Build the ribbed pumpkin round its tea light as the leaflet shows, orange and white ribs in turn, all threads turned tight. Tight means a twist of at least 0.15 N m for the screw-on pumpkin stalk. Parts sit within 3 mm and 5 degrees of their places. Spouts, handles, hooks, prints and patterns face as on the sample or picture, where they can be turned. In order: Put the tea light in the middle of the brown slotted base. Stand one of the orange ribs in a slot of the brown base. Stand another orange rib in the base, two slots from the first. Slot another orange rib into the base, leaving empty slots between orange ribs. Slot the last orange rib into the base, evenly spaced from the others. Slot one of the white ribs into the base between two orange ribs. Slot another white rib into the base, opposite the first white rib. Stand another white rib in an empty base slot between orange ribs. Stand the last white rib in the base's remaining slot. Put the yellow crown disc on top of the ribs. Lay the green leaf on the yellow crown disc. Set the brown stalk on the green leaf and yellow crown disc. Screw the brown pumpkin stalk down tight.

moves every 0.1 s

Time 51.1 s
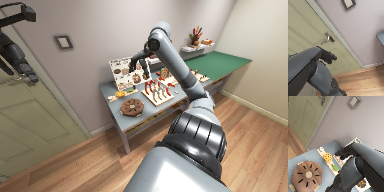C540 R492568378500600499418500558096t517487622i529606624m506607625r482607621e568584337 L402541327500600501582501442096t517513622i529394623m506393625r482393621e406518228

hold
B500500506
B500500521
R499500499 L499500499 B500500540
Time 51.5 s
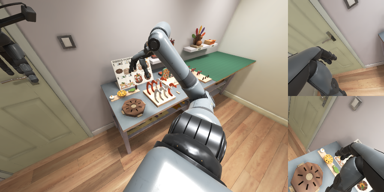C540 R492568378500600499418500558096t517487622i529606624m506607625r482607621e569584335 L402541327499600500582501442096t517513622i529394623m506393625r482393621e406518229

R497499499 B500500554
B500500554
L498500498 B500500541
B500500521
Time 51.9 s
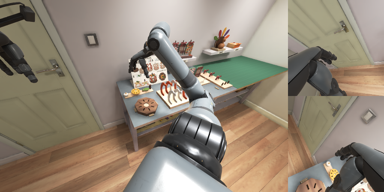C540 R492568378500600499418501558096t517487622i529606623m506607625r482607621e570583337 L402541327500600501582500442096t517513622i529394623m506393625r482393621e407518229

R504501501 L505499502
R504501501
hold
hold
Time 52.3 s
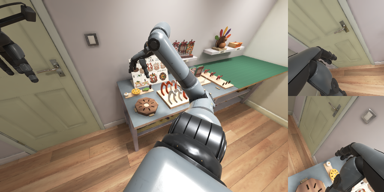C540 R492568378500600499418500558096t517487622i529606623m506607625r482607621e568584337 L402541327500600500582501442096t517513622i529394623m506393625r482393621e406518227

hold
hold
hold
hold
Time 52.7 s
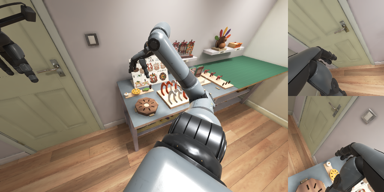C540 R492568378500600499418500558096t517487622i529606623m506607625r482607621e568584337 L402541327500600501582501442096t517513622i529394623m506393625r482393621e406518227

hold
Rr501487501
Rr503461495
Rr505440469
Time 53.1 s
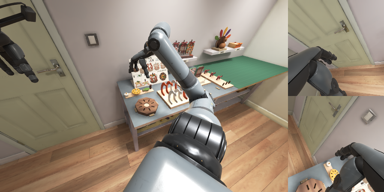C540 R492568378500600499418500558096t517487622i529606623m506607625r485578619e568584337 L402541327500600501582501442096t517513622i529394623m506393625r482393621e406518228

Rr504450452
Rr501476454
hold
hold
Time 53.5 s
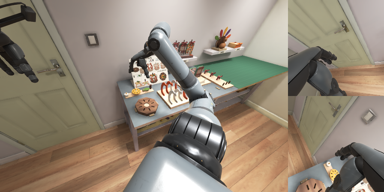C540 R492568378500600499418500558096t517487622i529606623m506607625r487540568e568584337 L402541327500600501582501442096t517513622i529394623m506393625r482393621e406518228

R496505504t500501500i500499500m500499500r500500497
R493511510t500506502i499494501m500493500
R486521519500501500500t500512502i499489501m500488500
R479529527t500514501i499486501m500488500
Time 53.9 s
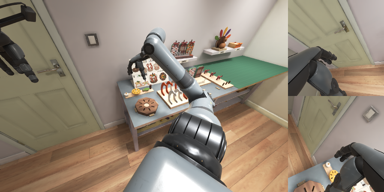C540 R487575384500600499419501558084t517496624i528597625m506598625r487540567e567584337 L402541327500600501582501442096t517513622i529394623m506393625r482393621e406518228

R474534532501502500500t500511500i499488500m500488500 L500500501
R473537534t500509499i499489500m500488500
R473538534501502500500t500511500i499490500m500488500
R473538534t500507500i500498500m500498500
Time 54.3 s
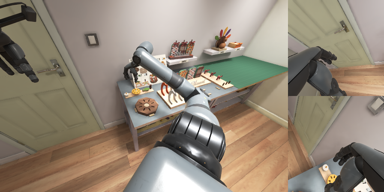C540 R476590398501600499420501560057t517509624i527582625m506583625r487540567e563582340 L402541327500600501582501442096t517513622i529394623m506393625r482393621e406518228

R474539532501501501500t501519499i499492500m500493499r500500498
R476540530501501501500t500503500i500498500m500497500r500500501
R477543528501501501500t500509499i499493499m500493499r500500499
R478545527501501501500t499494500i500501499m500500501r500500501
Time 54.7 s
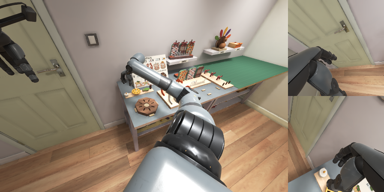C540 R465608411501600499421501561042t517519623i526577624m506578624r487540566e554584344 L402541327500600501582501442096t517513622i529394623m506393625r482393621e406518228

R480545524i500502500m500501500
R483543520 L499500499
R489537512t500498500
R494531505
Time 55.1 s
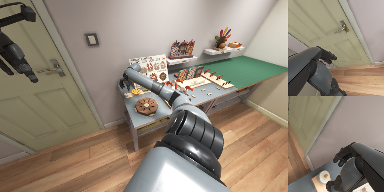C540 R459625418500600499421501562050t517514623i527580625m506580624r487540567e545590345 L402541327500600501582501442096t517513622i529394623m506393625r482393621e406518227

R499522502
R501513500 L502499500
R501506500 L501500500
hold
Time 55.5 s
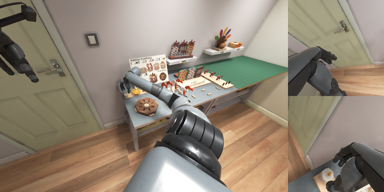C540 R459630418500600500421500562050t517514623i527580625m506580624r487540567e544592344 L402541327500600501582501442096t517513622i529394623m506393625r482393621e406518228

hold
R498499499
R499500499
R499504499
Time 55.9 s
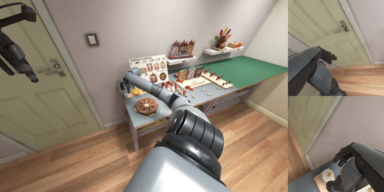C540 R459630418500600500421500562050t517514623i527580625m506580624r487540567e544592344 L402541327500600501582501442096t517513622i529394623m506393625r482393621e406518228

R499509499t500502500i500497500m500498500
R499513499t500504500i500498500m500499500
R499514499t501508500i500497500m500497500r500500498
R500513499t500504500i500496500m500496500r500499500
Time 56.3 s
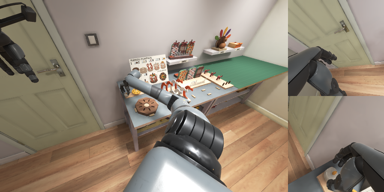C540 R458636418500600500421500562042t517519623i526578625m506578624r487540566e544594343 L402541327500600501582500442096t517513622i529394623m506393625r482393621e406518228

R500510500t500504500i500495500m500495500r500500501
R500507500t500503500i500495500m500496500r500500501
R500504500t500503500i500495500m500496500
R500502500t500503500i500495500m500496500
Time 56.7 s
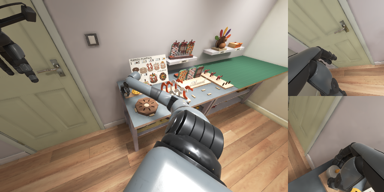C540 R458639418500600500421500562033t517522623i526571625m506573624r487540567e543595343 L402541327500600501582501442096t517513622i529394623m506393625r482393621e406518228

Rt500503500i500495500m500496500
Rt500499500i500498500m500501500
Rt500504499m500499499
Rt501510498i500497499m500497499r500500497
Rm500496499
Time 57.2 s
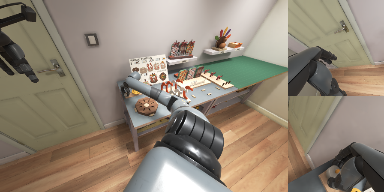C540 R458639418500600500421500562031t517523623i526570625m506572624r487540566e543595343 L402541327500600501582501442096t517513622i529394623m506393625r482393621e406518228

R501500500i500495499r500500497
Rm500495499r500500497
Rr500500497
Rm500496499r500500497
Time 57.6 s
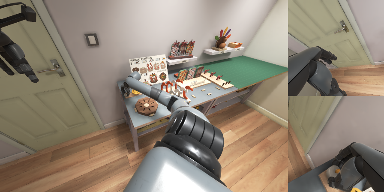C540 R459639418500600500421500562030t517523623i526569625m506571624r487540562e544595343 L402541327500600501582501442096t517513622i529394623m506393625r482393621e406518228

hold
Rr500501497
R500499500
R500497500
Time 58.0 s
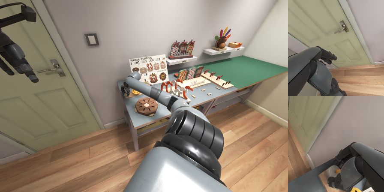C540 R459639418500600500421500562030t517523623i526569625m506571624r487541558e544595343 L402541327500600501582501442096t517513622i529394623m506393625r482393621e406518228

R501491499r500501498
R502482497
R510477492
R522476485
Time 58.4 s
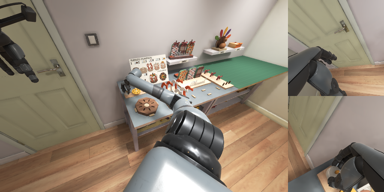C540 R460632416500600500421500562029t517524623i525568625m506571624r487542557e547593343 L402541327500600501582500442096t517513622i529394623m506393625r482393621e406518227

R534482476t500509498i500496499m500495499r500501500
R542489470t500510498i500495499m500494499
R546495466t500512498
R547497465t501512498i500495499m500494498
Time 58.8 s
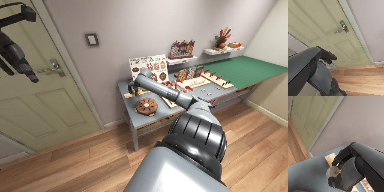C540 R479627403499600500421499562028t516524623i525568624m506571624r486543557e566591334 L402541327500600501582500442096t517513622i529394623m506393625r482393621e406518228

R546499466i500495499m500493498
R544502468i500494499
R540507471
R534511475
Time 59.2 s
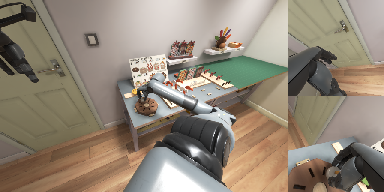C540 R497628390499600500421499562028t517524624i525567625m506570624r486543557e582592318 L402541327500600501582500442096t517513622i529394623m506393625r482393621e406518228

R526511481
R517508488500500499500
R509505493
R504502498
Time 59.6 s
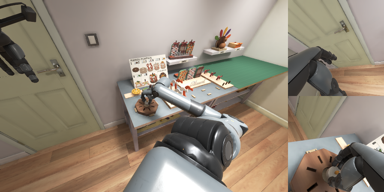C540 R504631385500600501421499562028t517524624i525567625m506570624r486543557e587593309 L402541327500600501582500442096t517513622i529394623m506393625r482393621e406518228

hold
hold
hold
R499503499
R499506498
